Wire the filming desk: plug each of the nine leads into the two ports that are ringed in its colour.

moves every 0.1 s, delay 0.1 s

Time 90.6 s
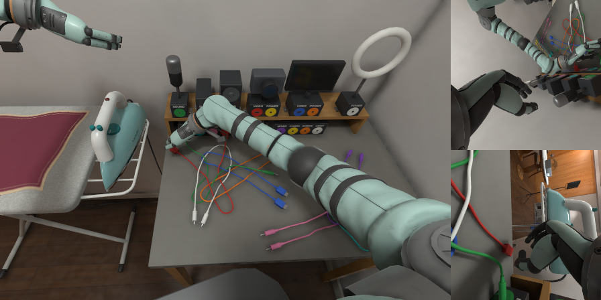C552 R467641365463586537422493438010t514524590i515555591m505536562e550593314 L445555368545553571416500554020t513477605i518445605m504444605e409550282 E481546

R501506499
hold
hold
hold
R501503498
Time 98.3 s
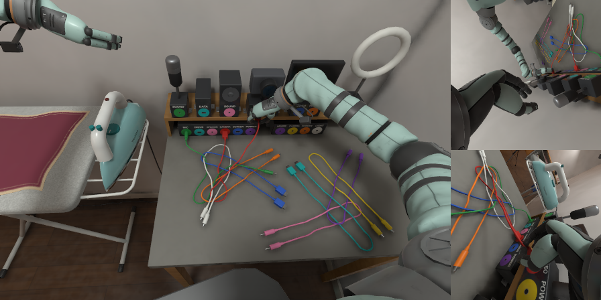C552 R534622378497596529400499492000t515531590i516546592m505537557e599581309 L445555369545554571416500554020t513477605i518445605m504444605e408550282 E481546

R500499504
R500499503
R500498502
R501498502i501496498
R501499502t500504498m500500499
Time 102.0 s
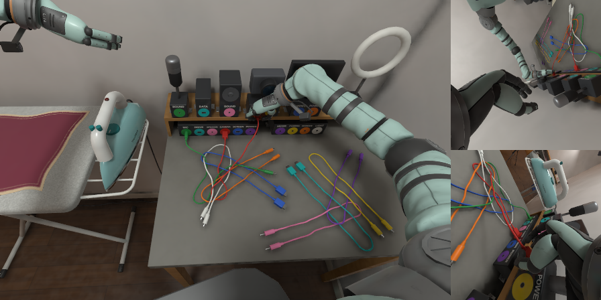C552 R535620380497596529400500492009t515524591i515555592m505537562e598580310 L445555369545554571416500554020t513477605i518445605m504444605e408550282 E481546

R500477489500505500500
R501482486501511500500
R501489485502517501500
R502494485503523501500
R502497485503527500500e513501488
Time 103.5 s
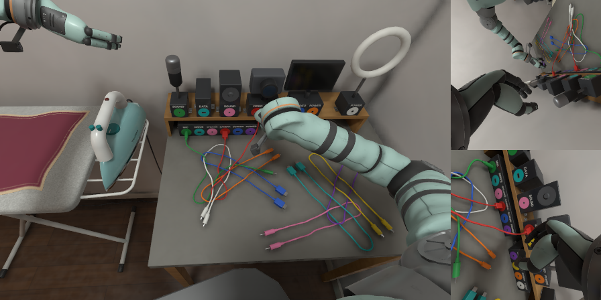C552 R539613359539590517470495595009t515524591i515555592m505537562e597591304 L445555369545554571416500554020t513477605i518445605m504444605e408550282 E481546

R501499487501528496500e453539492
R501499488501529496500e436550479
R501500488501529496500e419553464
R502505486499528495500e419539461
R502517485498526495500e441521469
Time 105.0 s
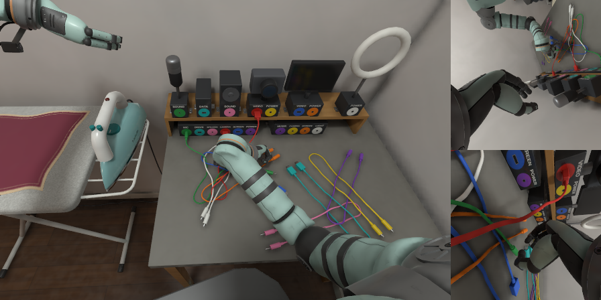C552 R541643348548585480549493587009t515524591i515555592m505537562e557620281 L445555369545553571416500554020t513477605i518445605m504444605e409550283 E481546

hold
R500503499
R500508499
R500513499
R500515499
R500513499
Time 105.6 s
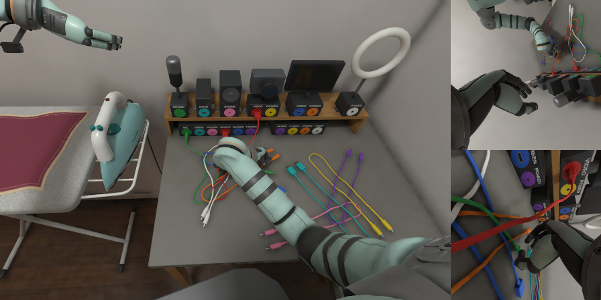C552 R541647348548585480549493587009t515524591i515555592m505537562e559620281 L445556369545553571416500554020t513477605i518445605m504444605e409550283 E481546

R500508499
hold
R501501499
hold
hold
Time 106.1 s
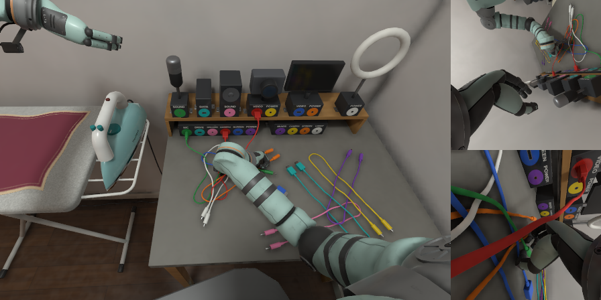C552 R541650348548586480549493587009t513525590i515555592m505537562e559620281 L445556369545553571416500554020t513477605i518445605m504444605e409550283 E481546

Rt501504501i500495500
hold
Ri500495500
Ri501495500
Ri501495500
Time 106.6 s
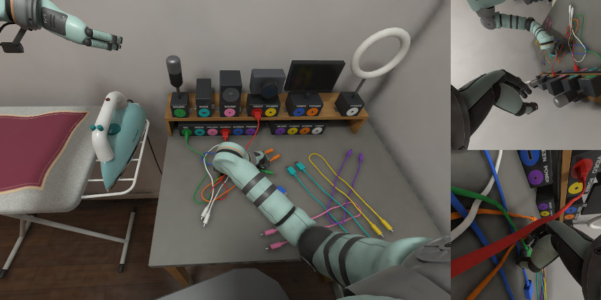C552 R541650348548586480549493587003t513528590i515550592m506537562e559620281 L445556369545553571416500554020t513477605i518445605m504444605e409550283 E481546

Ri501495500
Rt501503500i500495500
Rt501504500i500495500
Rt501502500i500497500
Rt502502499i501498499
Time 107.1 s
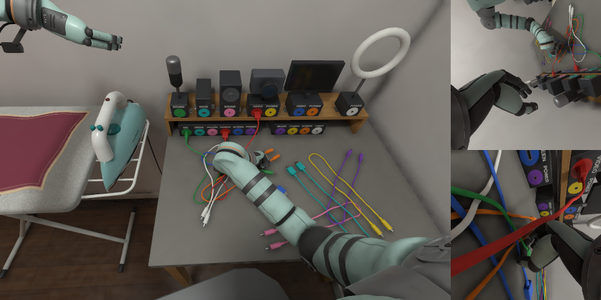C552 R541650348548586480549493587000t513530591i516546592m506537562e559620281 L445556369545553571416500554020t513477605i518445605m504444605e409550283 E481546

Rt502505497i501495497m500500498
Rt502506497i501494497m500500497
R501499499
R500496499m500500497
R500488499
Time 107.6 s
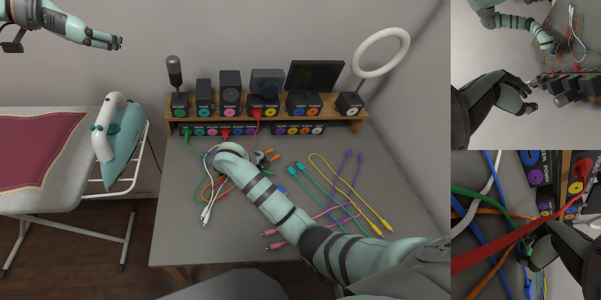C552 R541650348548586480549493587000t514530590i516544591m506537559e559620281 L445556369545553571416500554020t513477605i518445605m504444605e409550283 E481546

R501479499t501503499i500497499m500500497
R501476499t501502499i500498499e496499503
R500480499t501503499m500500498
R501487499t501503499
hold
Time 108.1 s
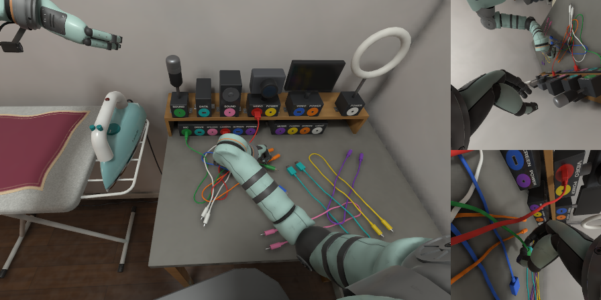C552 R541640348548586480549493587000t514530590i516545591m506537556e557620281 L445555369545553571416500554020t513477605i518445605m504444605e409550283 E481546

Rm500500501
hold
R500498499
R497495500500498500500
R492490501500494500500
R483482502500488501500
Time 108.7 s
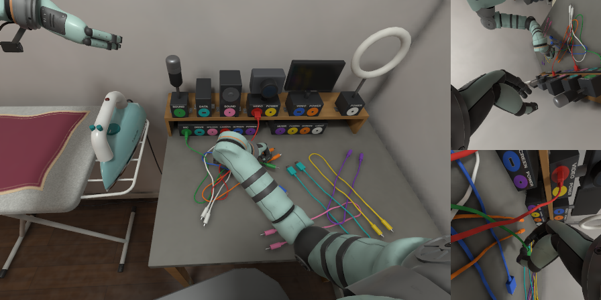C552 R539638348549585482545493589000t514530590i516545592m506537557e556619281 L445555369545553571416500554020t513477605i518445605m504444605e408550283 E481546

R473473504500481502500
R466468505499475502500
R463467506499473502500e503488524
R463473507499472502500i501497499
R463482507499472502500t501504498i501496498m500500499
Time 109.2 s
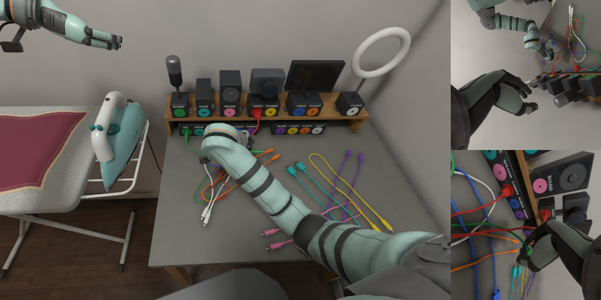C552 R521624352550587504502495600000t514530590i516545592m506537557e558615291 L445555369545553571416500554020t513477605i518445605m504444605e409550283 E481546

R463489507499472502500m500500498
R463494507499472502500t501505498i501495497
R463494507498472502500m500500498
R463490507498472502500t501505498m500501498e507474530
R463486507498472502500i500495497
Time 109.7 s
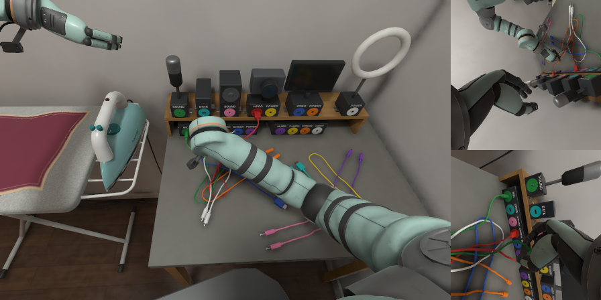C552 R500619357540588526451497587000t515531590i517544592m506537554e562604305 L445555369545553571416500554020t513477605i518445605m504444605e408550282 E481546

R463485507498472502500
R463487508498471502500
R463491508497471501500
R463494508497472501500
R463497508498472502500
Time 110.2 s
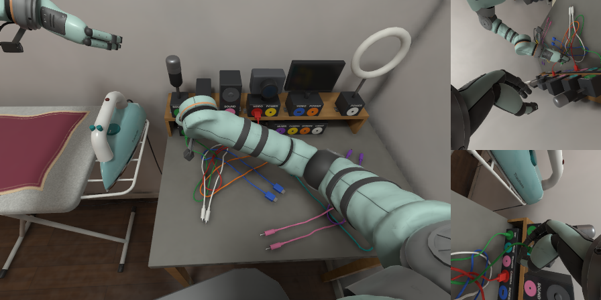C552 R481615362524589538416500554000t515531590i516544591m506538553e559591316 L445555369545553571416500554020t513477605i518445605m504444605e408550282 E481546

R467499508498473502500
R473502508498476501500
R485507508499482501500
R500513508499489501500
R509514509500495500500
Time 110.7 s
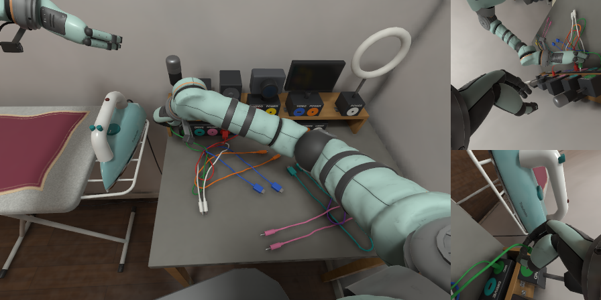C552 R468618367506591541401500514000t515531590i516544591m506538553e556586320 L445555369545553571416500554020t513477605i518445605m504444605e409550282 E481546

R511513510500498500500i501496498
R508509509t501503499i501497499
R504503507t500502500i500498499m500499502
R501500504
Rm500499503
